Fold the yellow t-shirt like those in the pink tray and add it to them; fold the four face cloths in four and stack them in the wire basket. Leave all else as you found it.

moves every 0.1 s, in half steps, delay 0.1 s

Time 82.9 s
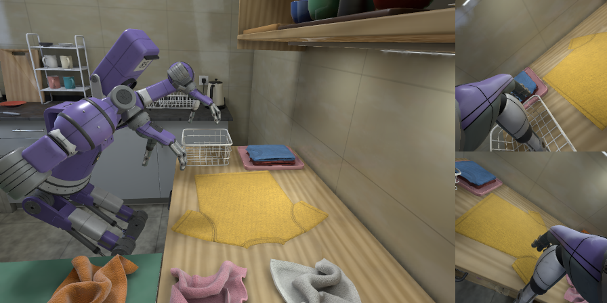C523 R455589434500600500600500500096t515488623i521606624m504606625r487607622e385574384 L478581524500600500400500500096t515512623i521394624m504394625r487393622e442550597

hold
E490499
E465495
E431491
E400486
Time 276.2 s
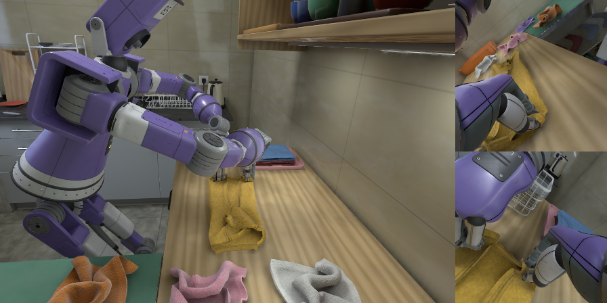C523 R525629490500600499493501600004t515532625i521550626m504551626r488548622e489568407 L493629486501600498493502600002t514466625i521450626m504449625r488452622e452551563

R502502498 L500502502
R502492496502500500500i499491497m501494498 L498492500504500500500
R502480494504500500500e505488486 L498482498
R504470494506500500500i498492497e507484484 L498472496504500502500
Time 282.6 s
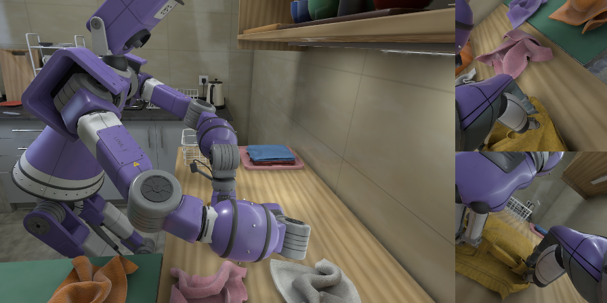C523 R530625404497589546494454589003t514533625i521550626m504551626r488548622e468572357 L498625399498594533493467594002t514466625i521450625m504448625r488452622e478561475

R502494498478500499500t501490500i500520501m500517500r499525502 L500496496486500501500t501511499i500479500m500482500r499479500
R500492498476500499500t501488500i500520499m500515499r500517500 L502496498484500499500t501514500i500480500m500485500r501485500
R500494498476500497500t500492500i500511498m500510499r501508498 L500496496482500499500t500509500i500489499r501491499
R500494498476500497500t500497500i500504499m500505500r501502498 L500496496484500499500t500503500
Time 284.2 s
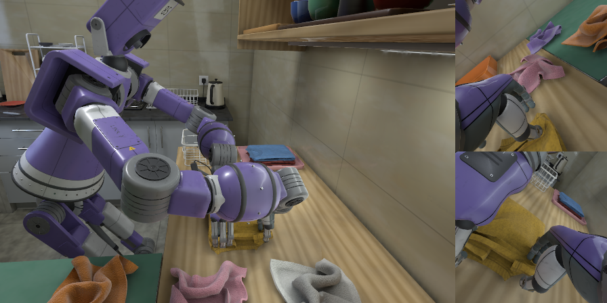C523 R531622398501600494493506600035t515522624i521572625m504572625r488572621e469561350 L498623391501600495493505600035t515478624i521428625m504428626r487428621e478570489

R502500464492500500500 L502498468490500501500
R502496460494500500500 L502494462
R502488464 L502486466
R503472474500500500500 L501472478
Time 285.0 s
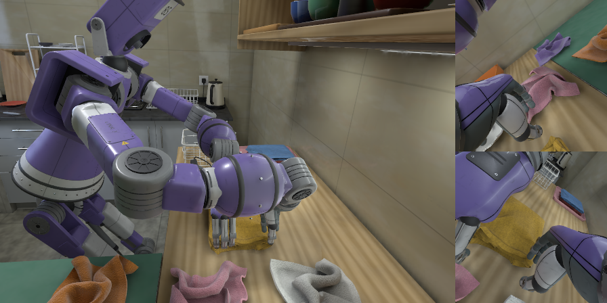C523 R531613387501599490493510599035t515522624i521572625m504572625r488572621e467556346 L499613382501599490493510599035t515478624i521428625m504428626r487428621e478566482

R500478500e502484496 L500478498e508478502
R500488502 L500490500e506484502
hold
R500500500
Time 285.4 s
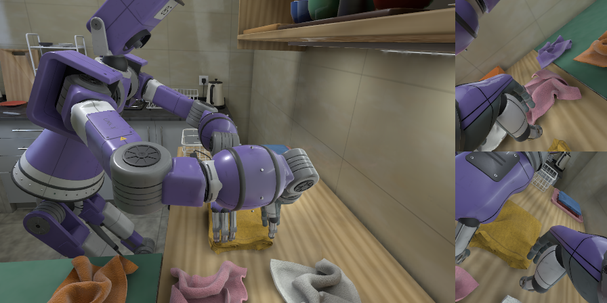C523 R531610387501599490493510599035t515522624i521572625m504572625r488572621e467554346 L499610382501600490493510599035t515478624i521428625m504428626r487428621e480563482

hold
hold
hold
R500500498502504500500 L500500506t500505500i500495500m500495500r500495500
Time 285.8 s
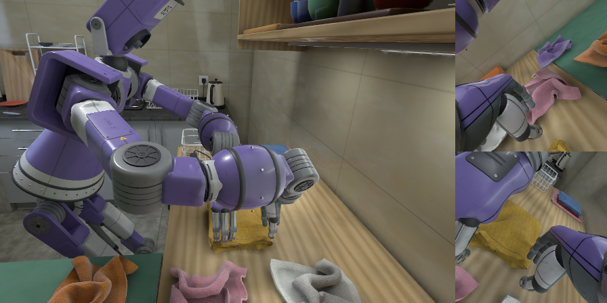C523 R531610387501599490493510599035t515522624i521572625m504572625r488572621e467554346 L499610382501600490493510599035t515478624i521428625m504428626r487428621e479563482

R500498498502508500500 L499500510t500511500i500489500m500489500r500489500
R500494498502510500500 L499500516502500500500t500516500i500485500m500485500r500485500
R498494496502514500500 L501500520t500518500i500483500m500483500r500483500
R498494496504518500500 L501500526t500518500i500485501m500483500r500485500
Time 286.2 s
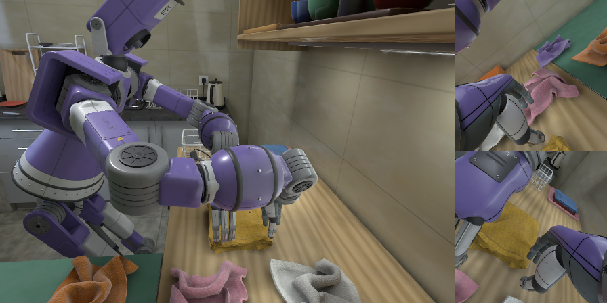C523 R531609387500600491500509600035t515522624i521572625m504572625r488572621e465553344 L499610385501600491493509599067t515494625i521412625m504412626r487411621e480564485

R496492496504520498500 L502502530502500500500t500517498i500483499m500483499r500486500
R494490496504524498500 L502502534t500512498m500488499r500487500
R494492494504526500500 L502500536502500500500i500493499
R494492494506526500500 L502502538
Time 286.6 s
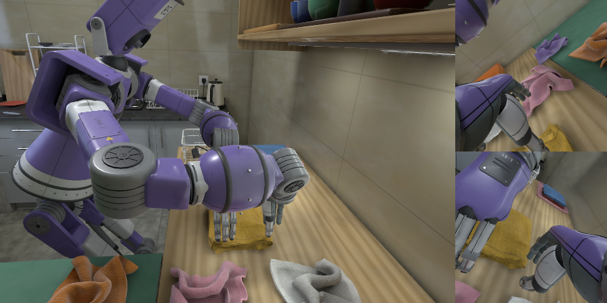C523 R530607386500600494515506599035t515522624i521572625m504572625r488572621e462553341 L499610392501600492493508599096t515511623i521396625m504395625r487395622e481564490

R494492494506526500500 L502502538504500502500
R492492496506526500500 L502504538
R492492498506526498500 L502502536
R492494498504526498500 L502504538502500500500e502494534
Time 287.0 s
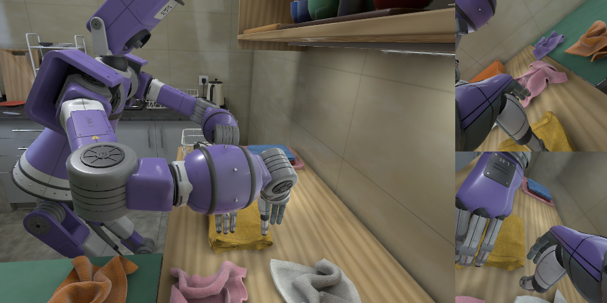C523 R529606385499600498534502594035t515522624i521572625m504572625r488572621e456551337 L500611400500600494493506600096t515512623i521395625m504394625r487393622e481564498

R492494498504526500500 L504504538504500500500
R490494499502528500500 L504506536
R488496499500528500500 L504508536
R488494501500526500500 L504508536504500500500
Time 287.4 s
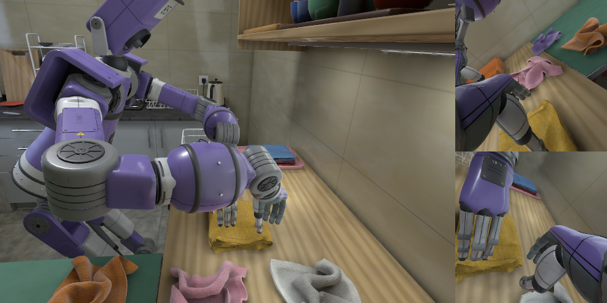C523 R527604385500600500553500585035t515522624i521572625m504572625r488572621e450548334 L500612408501600495493505600096t515512623i521395625m504394625r487393622e481564505

R488494501500526500500 L504510536
R486494501500526500500 L504512534
R486496499500526500500 L506516534502500502500
R486496501500524500500 L503520528504500502500
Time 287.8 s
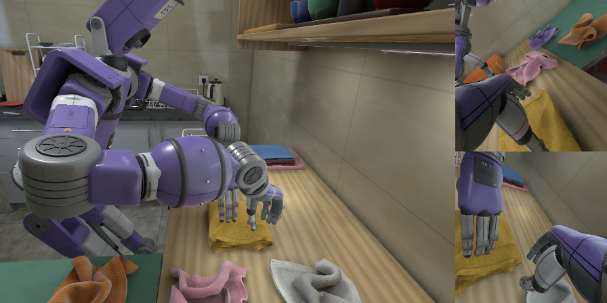C523 R524603385500600500568500573035t515522624i521572625m504572625r488572621e445546331 L501614415501600497493503600096t515512623i521395625m504394625r487393622e480564511

R486498501500522500500 L503524518
R488498499500520500500 L503524510502500500500
R490498499502516500500 L502520504
R492498500500512500500 L500516500
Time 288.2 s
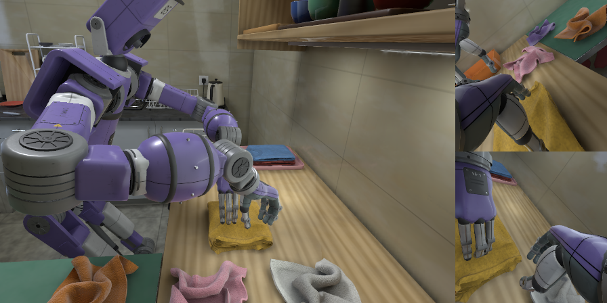C523 R521602385500600500579500561035t515522624i521572625m504572625r488572621e442543330 L502619419500600499493501600096t515512623i521395625m504394625r487393622e479566514

R494500500500510500500 L500514498
L500508500
hold
hold
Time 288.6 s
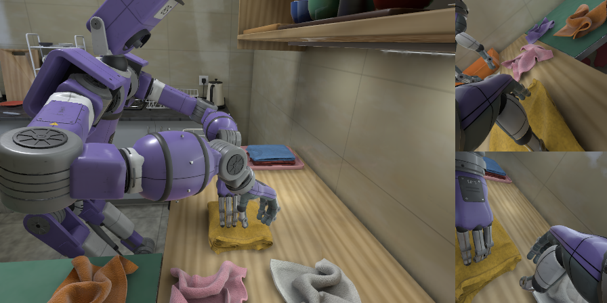C523 R520602385500600500582499557035t515522624i521572625m504572625r488572621e440542329 L502621419500600499493501600096t515512623i521395625m504394625r487393622e478568513

hold
L500506500
L500512500
L500516500
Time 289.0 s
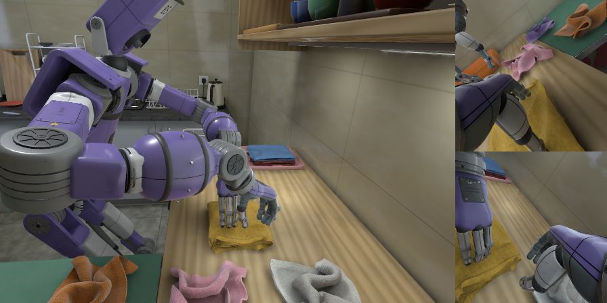C523 R520602385500600500582500557035t515522624i521572625m504572625r488572621e440542329 L502622419500600499493501600096t515512623i521395625m504394625r487393622e478568513

L500518500
L500522500
L500522500
L500518500
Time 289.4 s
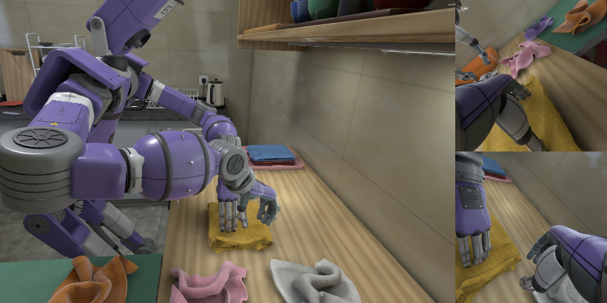C523 R520602385500600500582500557035t515522624i521572625m504572625r488572621e440542329 L502626419500600499493501600096t515512623i521395625m504394625r487393622e477570513

L500514500
Lm500499500
R500500500 L500506500
Lt501499500
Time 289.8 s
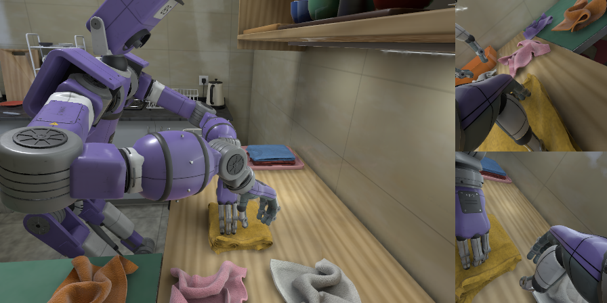C523 R520602385500600500582499557035t515522624i521572625m504572625r488572621e440542329 L502628419500600499493501600096t515513623i521395625m504394625r487393622e477571512

Lm501499501
Li500498499m501498501
hold
Lt500498501i501497499
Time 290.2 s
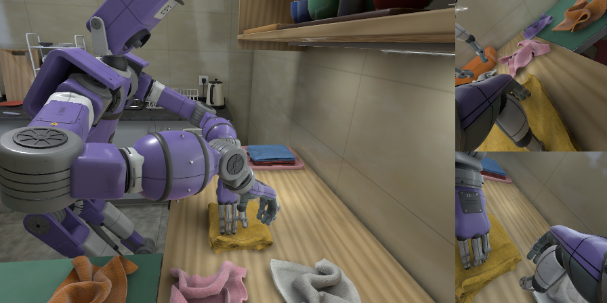C523 R520602385500600500582500557035t515522624i521572625m504572625r488572621e440542329 L502628419501600499493502600096t515513622i521396625m504394626r487393622e477571513

hold
Lt500497501i500496499
hold
hold
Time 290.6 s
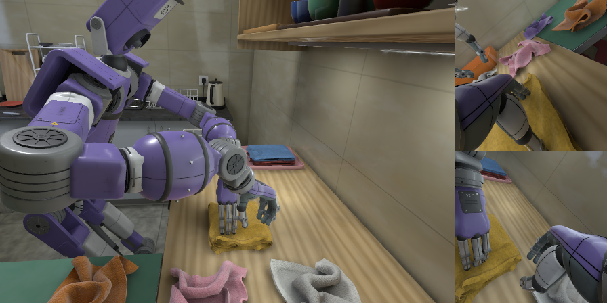C523 R520602385500600500582500557035t515522624i521572625m504572625r488572621e440542329 L502628419501600498493502600096t515512623i521393624m504394626r487393622e477571513

Li500501500
Lt501497500m500498499
hold
L498506502t501497500
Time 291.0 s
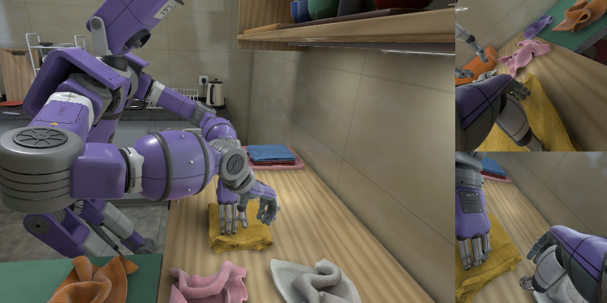C523 R520602385500600500582500557035t515522624i521572625m504572625r488572621e440542329 L502628419501600499493502600096t515512623i521393623m504394625r487393622e477571513

L498504506t500496501i500501501e502494506
L499504512502498500500
L497504518502496500500i500502501
L497504522500496502500m500501501
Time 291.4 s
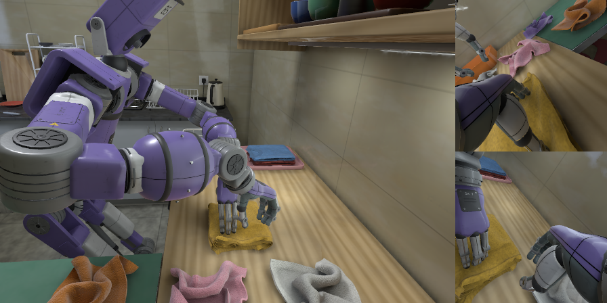C523 R520602385500600500582500557035t515522624i521572625m504572625r488572621e440543329 L502628420501600499492501600096t515508623i521393624m504391624r487393622e477570514

L497504526500494502500i500502501m499502501
R500500500 L497504528500492500500m499503501
L498506530500490500500t501501500m500504501
L498506534502488502500m500504501
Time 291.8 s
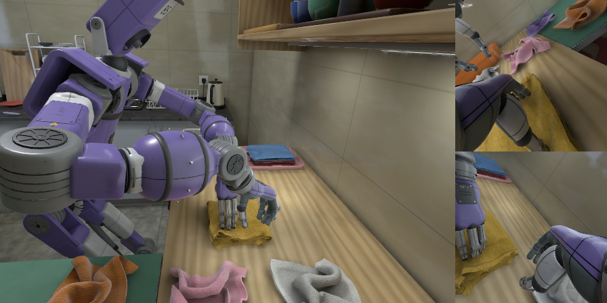C523 R520602385500600500582499557035t515522624i521572625m504572625r488572621e440542329 L501628425501600498487502599096t515507624i521394624m504391625r487393622e476571519

L496504538502486502500m500504501
L496504540500484500500m500504501
L496506540500482500500m500504501
L496506540500480502500m500504500
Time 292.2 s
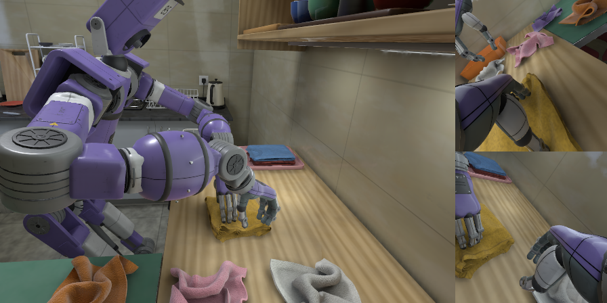C523 R520602385500600500582499557035t515522624i521572625m504572625r488572621e440542329 L500628434501600498475502597096t515507624i521395624m504393626r487393622e472572528

L498506542502478502500
L498506540502478500500t501501499
L498506538500476500500
L498504536500476500500
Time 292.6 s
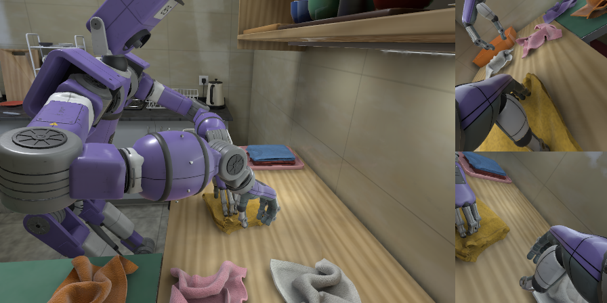C523 R520602385500600500582499557035t515522624i521572625m504572625r488572621e440542329 L500628441501600499460502592096t516507623i521395624m504394625r487393622e467573535

L498504534502474502500t501501501e481504527
L500504532502474502500
L500504530500474500500
L501506526500474500500t500501499i500500499m499501501
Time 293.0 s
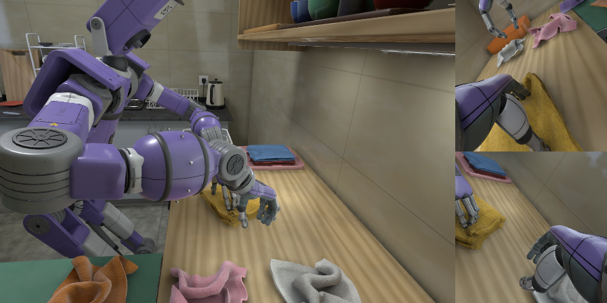C523 R520602385500600500582500557035t515522624i521572625m504572625r488572621e440543329 L500628447501600499446501584096t517507624i521395624m504395625r487393622e464574539

L501506524502474500500
L501506520502478500500
L501504512500486500500
L500504506i500499501m499501501
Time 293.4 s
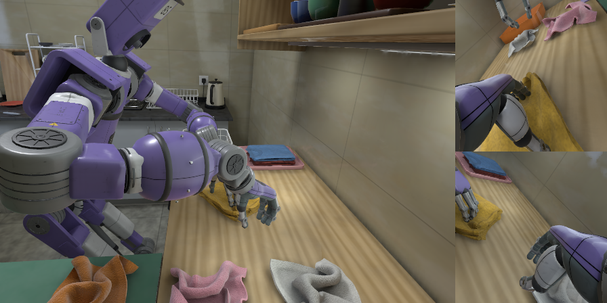C523 R520602385500600500582499557035t515522624i521572625m504572625r488572621e440543329 L500628451501600499434501575096t516507623i521395623m504394626r487393622e461576541

Lm499501500
hold
Lt499500500m499500500
hold
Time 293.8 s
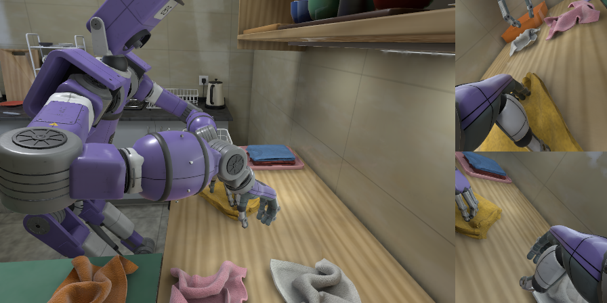C523 R520602385500600500582500557035t515522624i521572625m504572625r488572621e440543329 L500628451501600499433502574096t516507623i521394624m504394625r487393622e460577542

hold
hold
hold
hold
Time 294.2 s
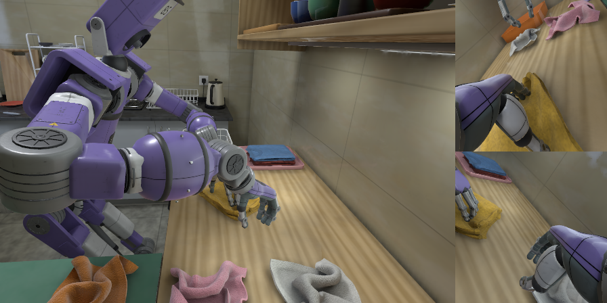C523 R520602385500600500582499557035t515522624i521572625m504572625r488572621e440543329 L500628451501600499433502574096t516507623i521394624m504394626r487393622e460577542

hold
hold
hold
hold
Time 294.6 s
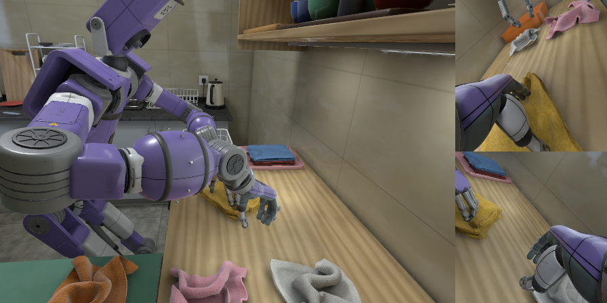C523 R520602385500600500582499557035t515522624i521572625m504572625r488572621e440543329 L500628451501600499433502574096t516507623i521394624m504394626r487393622e460577542

Lm500500499
hold
hold
hold
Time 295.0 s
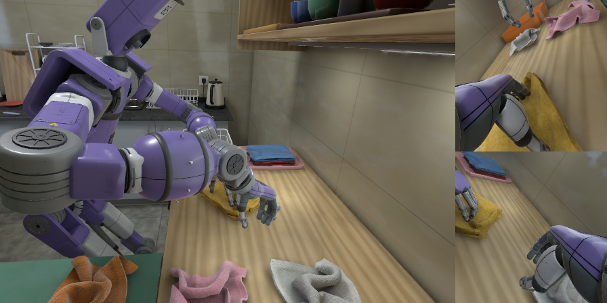C523 R520602385500600500582500557035t515522624i521572625m504572625r488572621e440543329 L500628451501600499433502574096t516507623i521394624m504394625r487393622e460577542

Li500501500m500500501
hold
hold
hold
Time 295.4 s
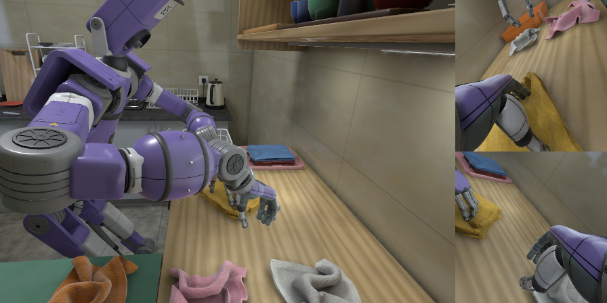C523 R520602385500600500582499557035t515522624i521572625m504572625r488572621e440543329 L500628451501600499433502574096t516507623i521394624m504394625r487393622e460577542

hold
hold
hold
Lt499500500
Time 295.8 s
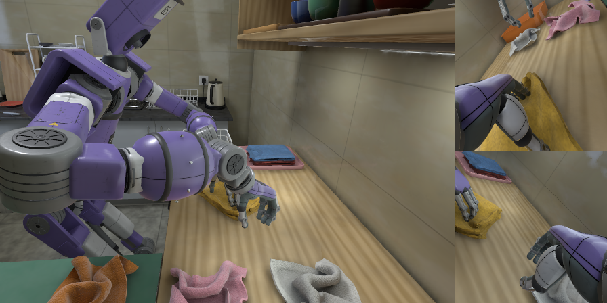C523 R520602385500600500582499557035t515522624i521572625m504572625r488572621e440543329 L500628451501600499433502574096t516507623i521394624m504394625r487393622e460577542

Lm499500500
hold
hold
hold
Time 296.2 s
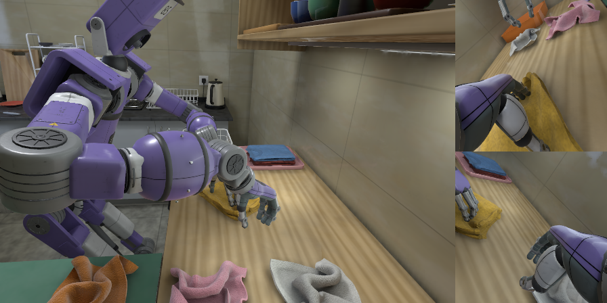C523 R520602385500600500582499557035t515522624i521572625m504572625r488572621e440543329 L500628451501600499433502574096t516507623i521394624m504394625r487393622e460577542

L500504508500488502500
L503504514500478502500
L505504514500472500500
L505504512502470500500
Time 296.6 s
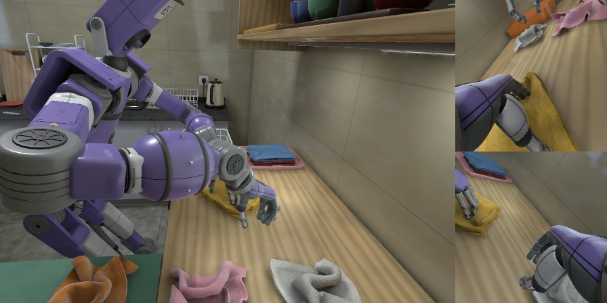C523 R520602385500600500582499557035t515522624i521572625m504572625r488572621e440543329 L500628453501600499426501567096t515507623i521394624m504393625r487393622e459578542

L504504510502470500500t500501500
L506504506500470500500
L508502504500470500500m499501501
L506504500500470500500e503514480
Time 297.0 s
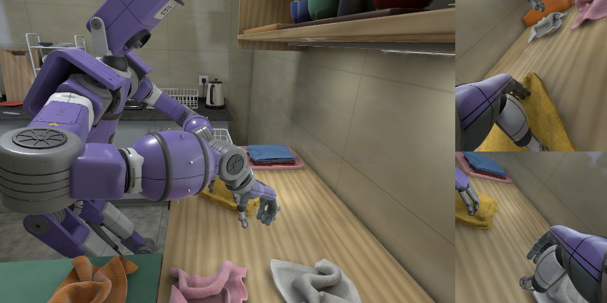C523 R520602385500600500582500557035t515522624i521572625m504572625r488572621e440543329 L501628454501600499413501550096t514508623i521394624m504393625r487393622e457582540

L508504498500470500500t502500500
L510504496500468500500
L510504496500468502500
L510504496502468502500t503500500
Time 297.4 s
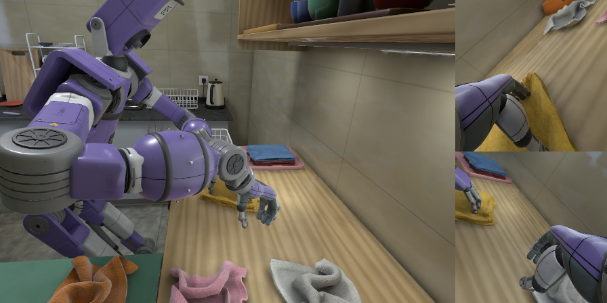C523 R520602385500600500582500557035t515522624i521572625m504572625r488572621e440543329 L503628453501600499404502530096t514508623i521395624m504394626r487393622e458585535

L510504496502470500500
L510504496500470500500m500500499
L508504498500472500500
L508504500500476500500
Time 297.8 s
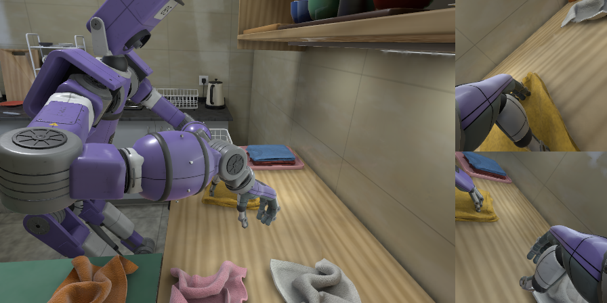C523 R520602385500600500582500557035t515522624i521572625m504572625r488572621e440543329 L505628452501600500400501509096t516509623i521395624m504395625r487393622e459589528

L508502500500478500500m499499500
L508502500500478502500t502499500e507502478
L506504498500482500500
L506504500500486500500
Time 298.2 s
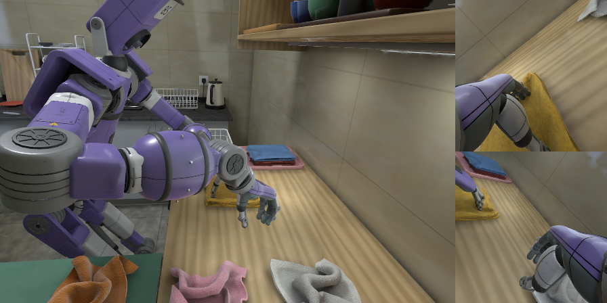C523 R520602385500600500582499557035t515522624i521572625m504572625r488572621e440543329 L507628452501600500400501494096t516509623i521395624m504394625r487393622e459590523

L504502500500488500500t501500500
L504502500500488500500
L502504500
Lt500499501m500499501
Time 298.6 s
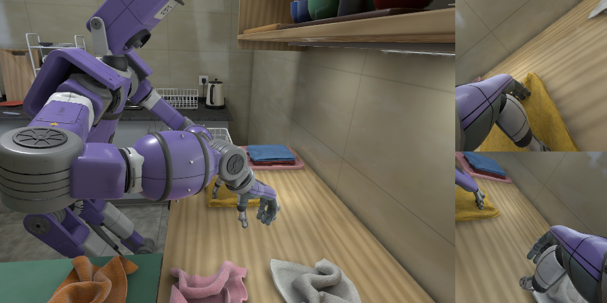C523 R520602385500600500582500557035t515522624i521572625m504572625r488572621e440542329 L508628452502600500401502486096t516509622i521395624m504394625r487393622e460591521

hold
hold
hold
R501500514500502500500t500496500i500503500m500503500r500504500 L500490500500500502500t499490503i500509502m500503500r500504500
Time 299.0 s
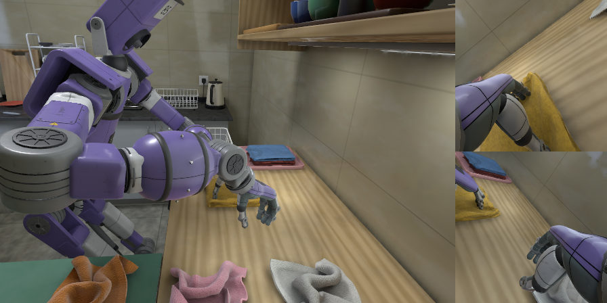C523 R520602385500600500582500557035t515522624i521572625m504572625r488572621e440542329 L508628452502600500401502485096t516508623i521395624m504394626r487393622e460591520

R500500532500504500500 L500472500t499485502i500514502m500509500r500510500
R501500552500506500500 L502452506500502502500t499486501i500515501m500511500r500512500
R501500566500508500500 L505438516500506502500t500493499i500511500m500511500r500512500
R500500576500510500500e547524522 L512444539500510500500t500495499i500510500m500511500r500512500e512468541
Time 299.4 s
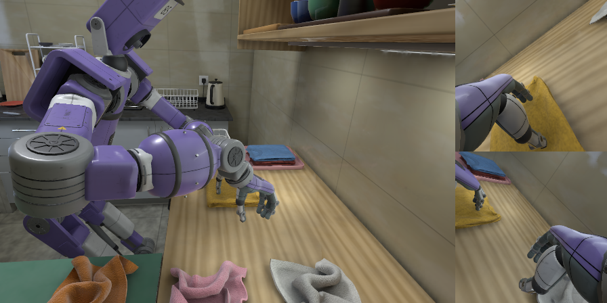C523 R520602393500600500584500554041t515519624i521575625m504575626r488576621e443545330 L508620453500600500401500487072t515494625i521410626m504404626r487405622e461589520

R500498582500510500500e551524525 L519456561500512500500t500491500i500511500m500511500r500512500
R500498584500508500500 L524464571500512500500t500489500i500511500m500512500r500512500
R500500582500506500500 L524468573500512500500i500505500m500512500r500506500
R502500582500506500500 L526470573500512500500t500499500i500503500m500506500r500505500
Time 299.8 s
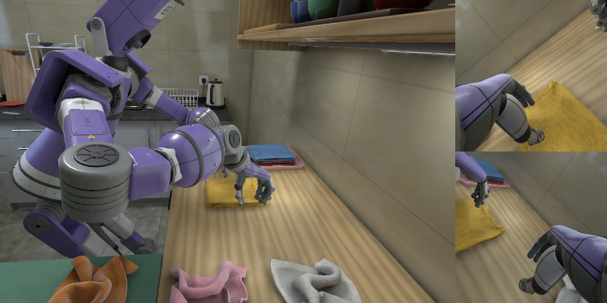C523 R520602411500600500588500548041t515519624i521575625m504575626r488576621e454550336 L512611466501600500400501495048t515484625i521423626m504418626r487420622e462583532

R506500582500506500500 L526470573500512502500i500502499m500501499r500504500
R508500580500504500500 L526472571500514500500t500496499i500504499m500501499
R510502574500504500500 L525474565500514500500t500498500i499500500m500502500
R509500558 L521482551500510500500t500497499i500501500m500502500
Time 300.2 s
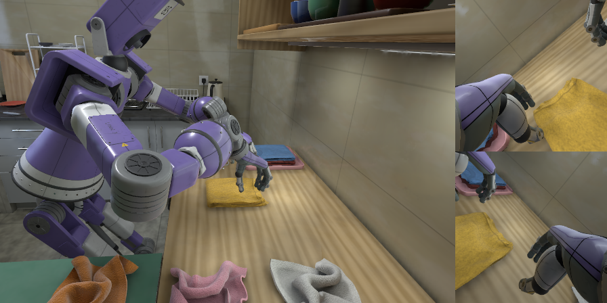C523 R522602429500600500590500544041t515518624i521575625m504575626r488576621e469559349 L518604482500600500400500506041t515481624i521426625m504423625r488424622e456575548

R506500542500502500500 L516486537500508500500t500501500i500498500e488476531
R503500520 L507494518i500499500m500501500
L502498506
hold
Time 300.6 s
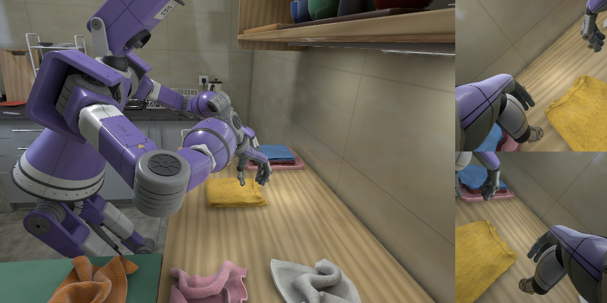C523 R523602435500600500590500544041t515518624i521575625m504575626r488576621e473561354 L520602487500600500400500510042t515481624i521425625m504425625r487424622e455572552

hold
R502504504t500499500i500501500m500501500r500501500 L504504496t500501500i500499500m500499500r500499500
R507506512 L508508494498500502500
R511508517500502502500m500501500 L512512491
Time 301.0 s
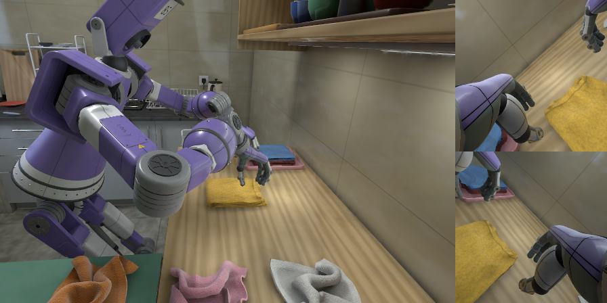C523 R523603436500600500590500544042t515518624i521575625m504575626r488576621e473561354 L520603487500600500400500510043t515482624i521424625m504424625r487424622e455572551

R515508523502502504500 L513514489496500504500
R517512529502502506500e521502527 L517518485496500504500
R520514533502502506500 L521522483496500504500
R522518535502502504500 L521526483494500506500
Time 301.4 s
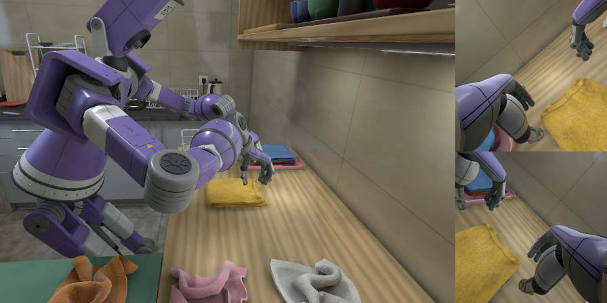C523 R526605441496600501591503542043t515518624i521576625m504576626r488576621e476563359 L523606484497600498401497510043t515482624i521424625m504424625r487424622e457573549

R522522533502502506500 L519526485494500506500
R520526531502504506500 L517528487494500504500
R519526529504504506500 L515530487494500504500
R517530527504504506500 L514532491494500506500
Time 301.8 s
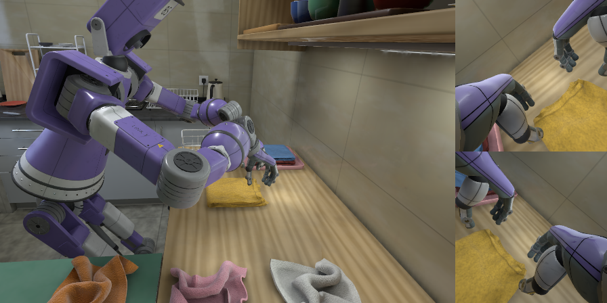C523 R530610448492600503591506541043t515518624i521576625m504576626r488576621e480565367 L527612481493600493401493510044t515482624i521424625m504424625r487424622e459576545

R515534523504504508500 L510534494494500506500
R511538515504504508500 L506536496494500504500
R506540510502502506500 L502536498
R504544506502502504500 L500536500498500502500
